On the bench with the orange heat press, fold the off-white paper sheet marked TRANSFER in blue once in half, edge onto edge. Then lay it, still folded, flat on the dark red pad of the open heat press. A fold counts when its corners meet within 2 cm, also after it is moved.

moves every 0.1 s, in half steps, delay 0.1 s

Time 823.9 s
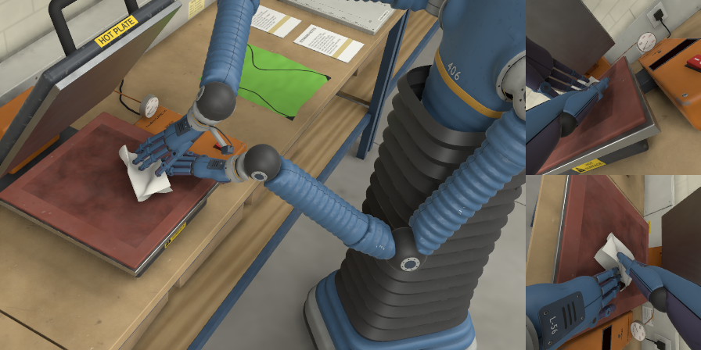C542 R486781570517588544405527482031t562620584i527661611m504673617r481663612e522706672 L492804563473595513593530477031t562380584i527339611m504328617r482337612e630827547

R498508498 Lm498507507
R500506498 Lm498505506
R500506498
R500506498 Lm498505506
R499506496 Lm499506507
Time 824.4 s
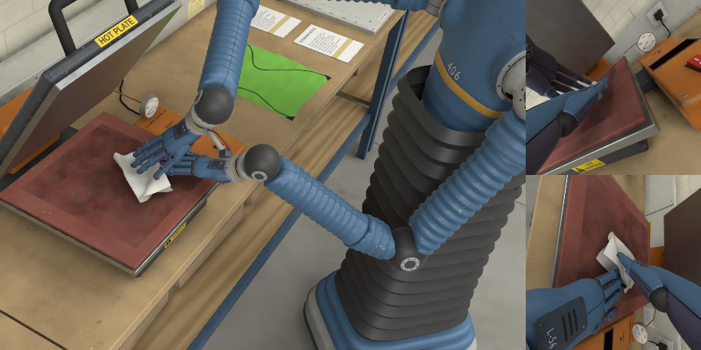C542 R485784570517588544405527483031t562620584i527661611m504673617r481663612e522707671 L492804563473595513593530477031t562380584i527339611m504328617r482337612e630827547

R497504496 Lm499505506
R497502496
R495502497 Lr500503502
R495500495
R495498495 Lr500502502
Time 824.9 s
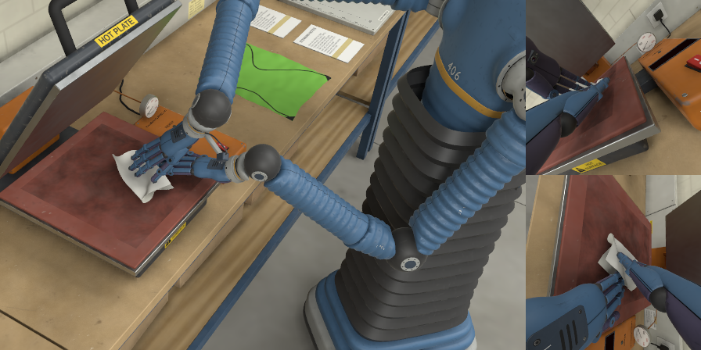C542 R484785568517588544405527483031t562620584i527660612m504673617r481663612e522708669 L492804563473595513593530477031t562380584i527339611m504328618r482338612e630827547

R497498495
R495498495m500499500
R495498495i501501499
hold
R500498500
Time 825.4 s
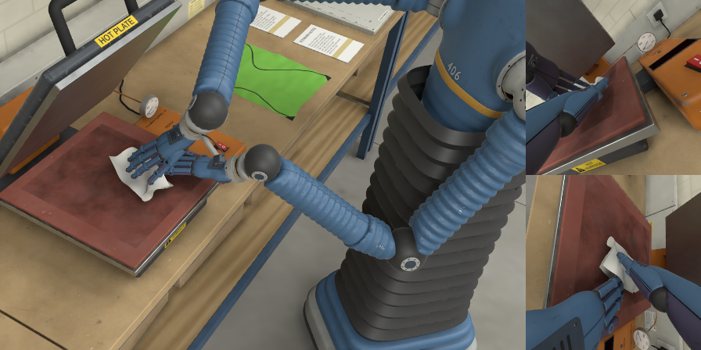C542 R482786567517588544405527483031t562620584i527661610m504672617r481663612e522709668 L492804563473595513593530477032t562380584i527339611m504328618r482338612e630827547

hold
Ri500499501
R502496500
R502490500504500497500
R500482498505500493500m500501501 Lm500506505r500501502
R500478498505500493500
R500480498505500493500
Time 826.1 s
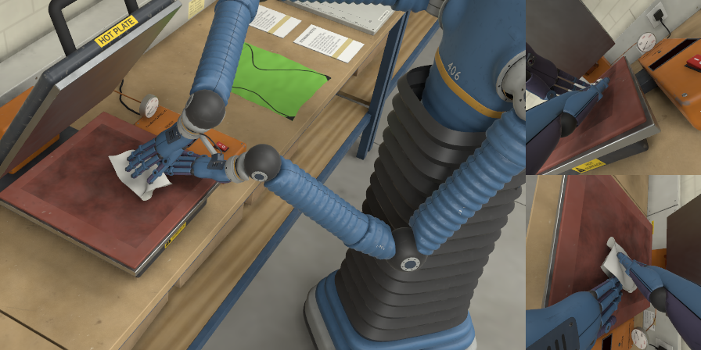C542 R482783567520586546406531483031t562620584i527660611m504673617r481663612e522707666 L492804563473595513593530477031t562380584i527339611m504328617r482337612e630827547

R502480498507502492500m500499500 Lm499505506
R502478498506502491500m500501499
R500478498504500491500m500500499
R500478500505500493500
R502478502 Lm499506506r500503502
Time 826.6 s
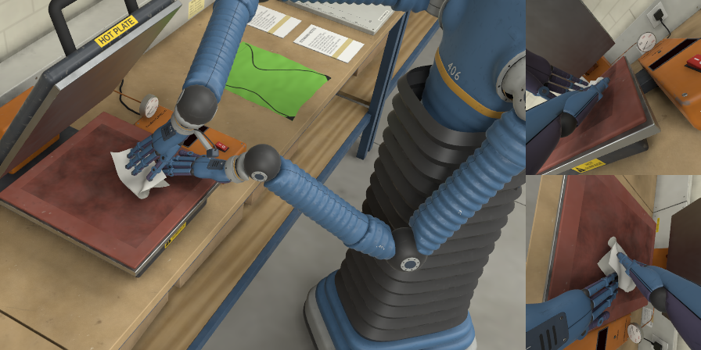C542 R482778567527582550409539486031t562620584i527660611m504672618r481663612e523706662 L492804563473595513593530477032t562380584i527339611m504328617r482337612e630827547

R507476503502500500500
R507474505502500500500
R507474505 Lm499506507
R507474505 Lr500502503
R509474504
